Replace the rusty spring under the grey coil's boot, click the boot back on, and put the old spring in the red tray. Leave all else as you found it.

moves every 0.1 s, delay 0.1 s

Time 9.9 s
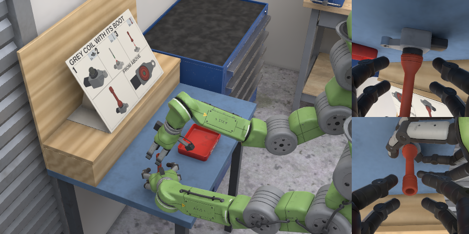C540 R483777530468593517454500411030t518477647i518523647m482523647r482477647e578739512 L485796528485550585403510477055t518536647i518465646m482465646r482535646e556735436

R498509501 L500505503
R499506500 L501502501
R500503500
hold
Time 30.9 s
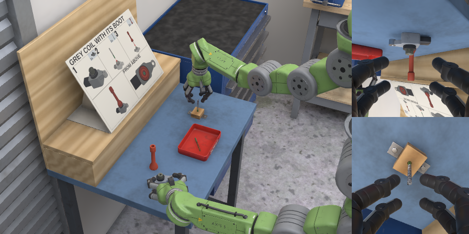C540 R520792629497598517401500484024t518480647i518520646m482520646r482480646e573720560 L490788509479550584403500476055t519535647i518464646m482465646r482535646e571738424

R502497497
hold
R501497498
hold
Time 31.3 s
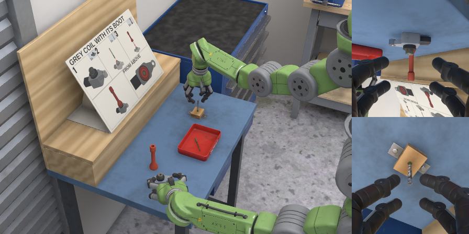C540 R521791629497598517401500484024t518480647i518520646m482520646r482480646e573721560 L490788509479550584403500476055t519535647i518464646m482465646r482535646e571738424

hold
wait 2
R501500499
hold
hold
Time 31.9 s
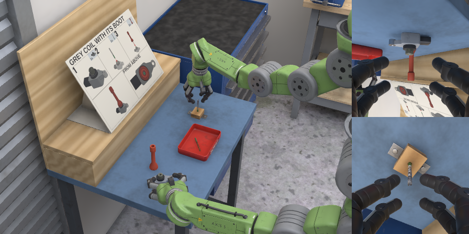C540 R521792629497599517401500484024t518480647i518520646m482520646r482480646e573721560 L490788509479550584403500476055t519535647i518464646m482465646r482535646e571738424

R501498499
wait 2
Rt500505500i500496500m500496500r500504500
hold
Rt500505500i500496500m500496500
Rt500505500i500496500m500496500r500504500
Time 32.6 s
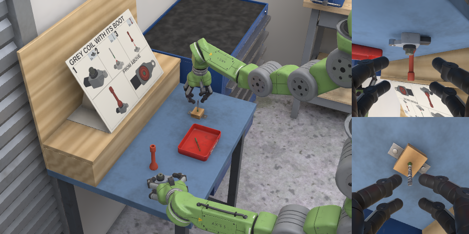C540 R521792629497598517401500484018t518483647i518518646m482518646r482482646e573721560 L490788509479550584403500476055t519535647i518464646m482465646r482535646e571738424

Rt500505500i500496500m500496500r500504500
Rt500505500i500496500m500496500r500504500
Rt500505500i500496500m500495500r500504500
Rt500505500i500496500m500496500r500504500
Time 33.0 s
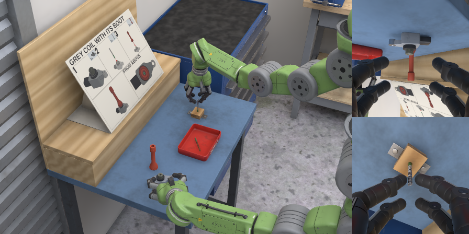C540 R521792629497598517401500484008t518489647i518513646m482513646r482487646e573721560 L490788509479550584403500476055t519535647i518464646m482465646r482535646e571738424

Rt500505500i500496500m500495500r500504500
Rt500501500i500501500m500495500r500504500
Ri500500499m500495500r500504500
Ri500500499m500496500r500504500
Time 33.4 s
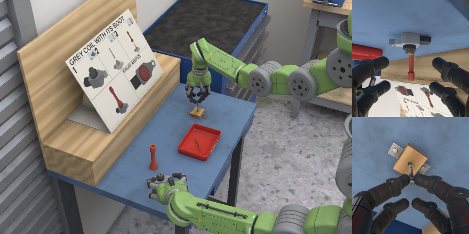C540 R521792629497598517401500484003t518493647i518512647m482508647r482491646e573721560 L490788509479550584403500476055t519535647i518464646m482465646r482535646e571738424

Rt500503499i500497499m500499499r500501500
Rt500512494i500484493m500486492r500514492
Rt500521488i500471484m500473482r500527483
Rt500526484i500463477m500465476r500534476
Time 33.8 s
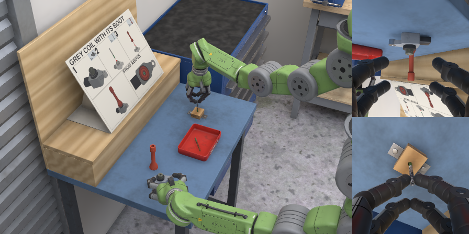C540 R521792629497598517401500484000t518495646i518511646m482505645r482494645e573721560 L490788509479550584403500476055t519535647i518464646m482465646r482535646e571738424

hold
hold
Rm500468478
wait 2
R501495499
R501490498
R499485494500499500500
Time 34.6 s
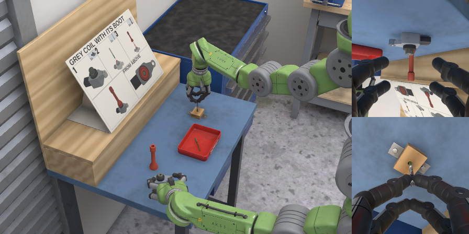C540 R521790629497598517401500483000t518495646i518510646m482504645r482494645e573721560 L490788509479550584403500476055t519535647i518464646m482465646r482535646e571738424

R497482488500497500500
R493481479500494500500
R489483468499492499500
R485487457499489499500
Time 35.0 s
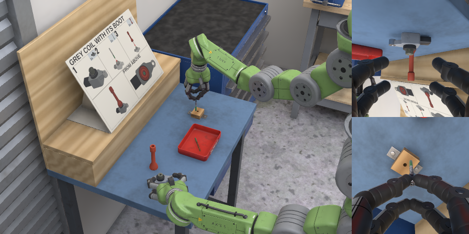C540 R518784623496598517403500478000t518495646i518510646m482504645r482494645e574723556 L490788509479550584403500476055t519535647i518464646m482465646r482535646e571738424

R482490451499487500500
R481493448498486500500
R481493447498486500500
R481494447499486500500
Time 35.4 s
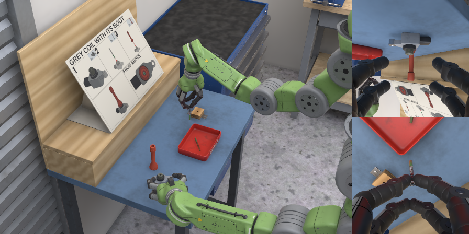C540 R509779600493599514410499457000t518495646i518510646m482504645r482494645e574729543 L490788509479550584403500476055t519535647i518464646m482465646r482535646e571738424

R481495448499486500500
R480496448499485500500
R480495447499485500500
R481496447499486500500
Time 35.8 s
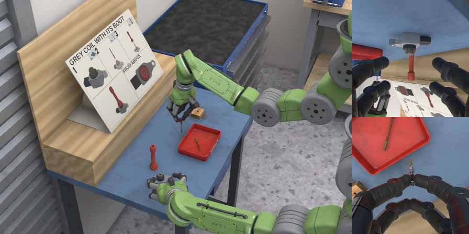C540 R501778581490599512419499441000t518495646i518510646m482504645r482494645e573731536 L490788509479550584403500476055t519535647i518464646m482465646r482535646e571738424

R481496448499486500500
R481497448499486501500
R481497448499486501500
R481499448500486501500
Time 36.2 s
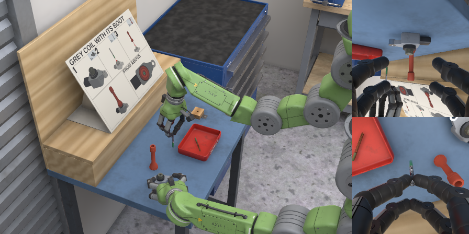C540 R491777556487599509435498424000t518495646i518510646m482504645r482494645e570732525 L490788509479550584403500476055t519535647i518464646m482465646r482535646e571738424

R481499449500486501500
R483502453500487501500
R485503458499488502500
R490505469499491501500
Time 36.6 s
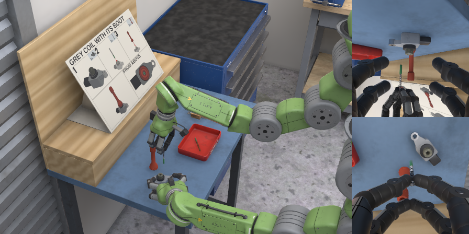C540 R483778537484599507450498413000t518495646i518510646m482504645r482494645e567732518 L490788509479550584403500476055t519535647i518464646m482465646r482535646e571738424

R494504481500495501500
R498503492500498501500
R500502498
hold
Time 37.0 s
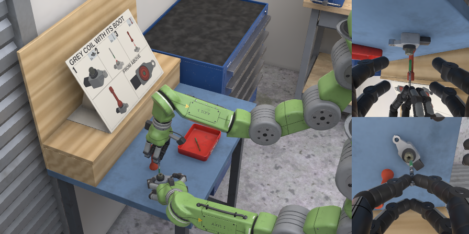C540 R481779532483598506455498411000t518495646i518510646m482504645r482494645e566732516 L490788509479550584403500476055t519535647i518464646m482465646r482535646e571738424

hold
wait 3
R502499500
hold
hold
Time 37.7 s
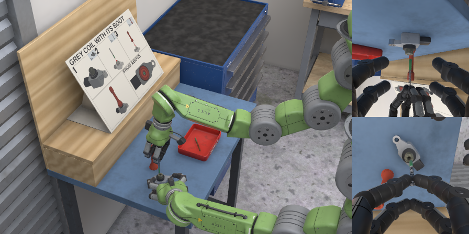C540 R481779532483598506454497411000t518495646i518510646m482504645r482494645e567733517 L490788509479550584403500476055t519535647i518464646m482465646r482535646e571738424

hold
R502500500
hold
R503502500
R503504500
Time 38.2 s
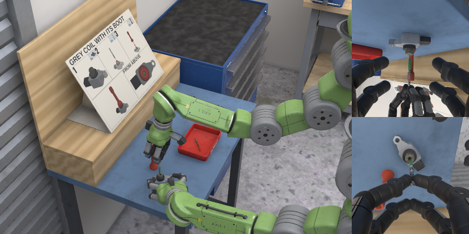C540 R481780532483598506454497411000t518495646i518510646m482504645r482494645e567733517 L490788509479550584403500476055t519535647i518464646m482465646r482535646e571738424

R503506500
R502507500
R501508500
R501509500
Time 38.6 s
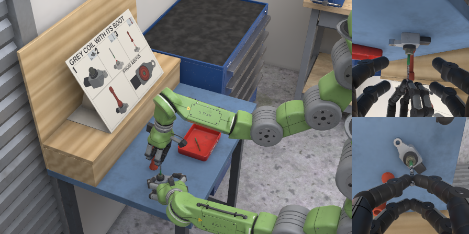C540 R482783532483598506454497411000t518495646i518510646m482504645r482494645e568734517 L490788509479550584403500476055t519535647i518464646m482465646r482535646e571738424

R501509500
R501508499
R502508499
R503509500
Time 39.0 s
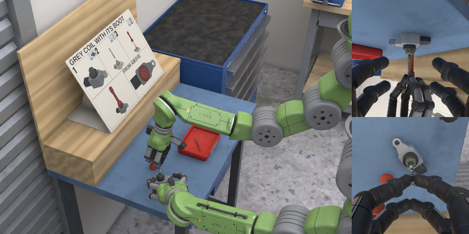C540 R481785532483598506454497411000t518496646i518511645m482504645r482494645e568734517 L490788509479550584403500476055t519535647i518464646m482465646r482535646e571738424

R502509500
hold
hold
R503508500
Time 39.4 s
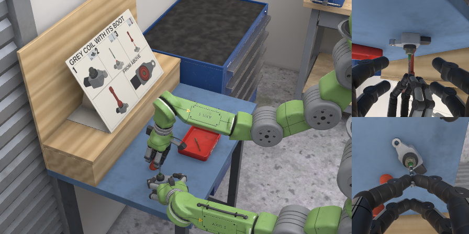C540 R481785532483598505454497411000t518496645i518511645m482504645r482494645e567734517 L490788509479550584403500476055t519535647i518464646m482465646r482535646e571738424

R503507500
R503504500
R502501500
R502498500
R502496499
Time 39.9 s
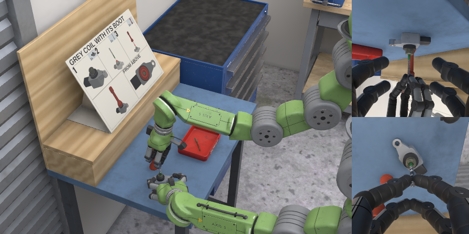C540 R481785532483598505454497411000t518496645i518511646m482504645r482494645e568734517 L490788509479550584403500476055t519535647i518464646m482465646r482535646e571738424

R502496499
hold
hold
hold
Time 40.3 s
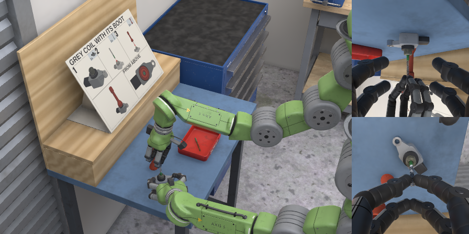C540 R482785532483598506454497411000t518496646i518511646m482504645r482494645e568734517 L489788509479550584403500476055t519535647i518464646m482465646r482535646e571738424

hold
hold
R501499500
hold
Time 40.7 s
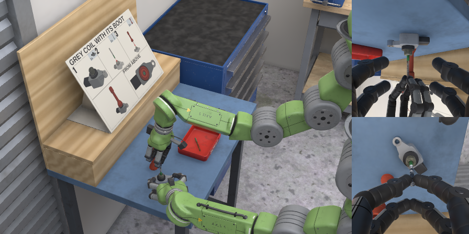C540 R482784532483598506454497411000t518496646i518511646m482504645r482494645e568734516 L490788509479550584403500476055t519535647i518464646m482465646r482535646e571738424

R502500500t500518490i500471484m500474484r500526485
Rt500506497i500489496m500491496r500509496
R501499499t500499500i500501500m500501500r500499500
Rt500499500i500501500m500501500
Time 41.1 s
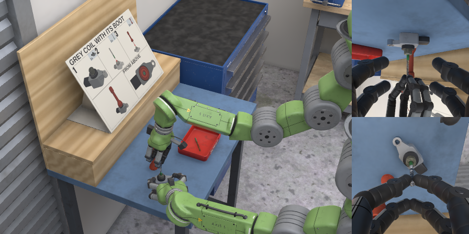C540 R482785532483598506454497411001t518494646i518511646m482505645r482494645e568734517 L490788509479550584403500476055t519535647i518464646m482465646r482535646e571738424

Rt500499500i500502500m500501500r500499500
Rt500498499i500502499m500502499r500499499
Rt500493500i500505500m500506500r500495500
Rt500492500i500506500m500507500r500494500
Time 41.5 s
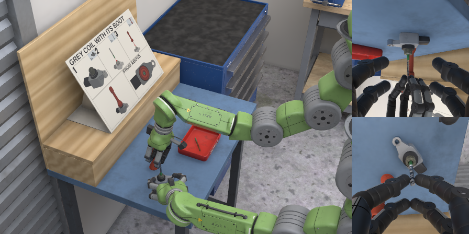C540 R482785532483598506454497411005t518492646i518514646m482507646r482492646e568734517 L490788509479550584403500476055t519535647i518464646m482465646r482535646e571738424

Ri500504500m500507501r500494501
Ri500500501
Rt500497500i500501500m500505501r500495501
R502494499t500492501i500505501m500509501r500491501
